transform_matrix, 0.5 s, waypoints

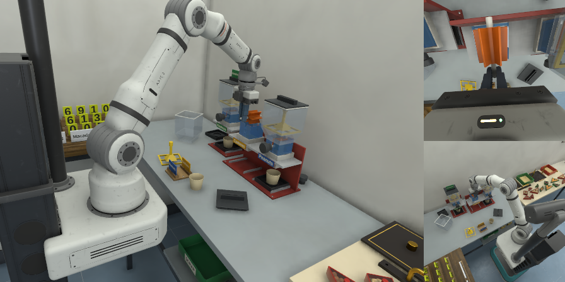R 615 180 237, 0 0 -100, -1 -100 0, 9. Base. Camera -104 -694 585, 51 77 -38, 85 -52 7
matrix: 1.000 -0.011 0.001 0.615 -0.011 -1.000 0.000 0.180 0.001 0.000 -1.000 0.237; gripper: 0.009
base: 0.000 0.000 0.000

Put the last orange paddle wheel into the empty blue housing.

matrix: 1.000 -0.011 0.002 0.615 -0.011 -1.000 0.000 0.180 0.002 0.000 -1.000 0.182; gripper: 0.000
